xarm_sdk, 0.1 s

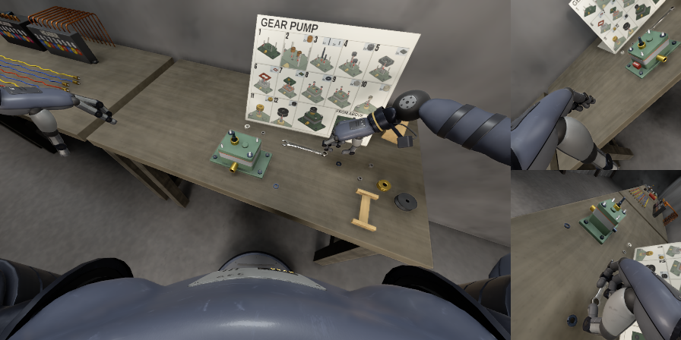R 491 -263 921, -2 2 -100, 17 99 2, 16, tips 17 25 107, 17 68 107, 6 43 74, -10 40 66, -21 39 60. L 400 399 1093, 0 0 -100, -87 50 0, 96, tips 15 12 123, 21 -106 124, 4 -106 125, -13 -107 122, -28 -104 102. Base. Head 1 58. Camera 118 1 1405, 52 1 -85, 2 -100 0
right.set_servo_cartesian([491.4, -262.6, 921.0, 179.0, -1.1, 170.4])
right.set_gripper_position(141)
right.move_thumb(17.1, 25.0, 106.6)
right.move_index(17.4, 68.5, 107.3)
right.move_middle(6.3, 43.4, 74.1)
right.move_ring(-9.7, 40.3, 66.0)
right.move_little(-21.1, 39.1, 59.5)
left.set_servo_cartesian([399.9, 399.1, 1092.6, -179.8, -0.1, -119.8])
left.set_gripper_position(850)
left.move_thumb(15.1, 12.0, 123.1)
left.move_index(21.1, -105.7, 124.2)
left.move_middle(4.0, -106.2, 125.3)
left.move_ring(-12.5, -106.9, 121.5)
left.move_little(-28.1, -104.4, 102.2)
base.move(0.0, 0.0, 0.0)
head.move(1.3, 58.4)

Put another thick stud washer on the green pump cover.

right.set_servo_cartesian([486.0, -290.8, 895.5, 179.8, -0.5, 169.8])
right.set_gripper_position(143)
right.move_index(17.4, 68.5, 107.2)
right.move_middle(6.3, 43.3, 73.7)
right.move_ring(-9.9, 40.4, 65.6)
right.move_little(-20.9, 39.1, 59.6)
left.set_servo_cartesian([400.3, 399.3, 1092.9, -179.8, -0.1, -119.8])
base.move(0.1, 0.0, 0.0)
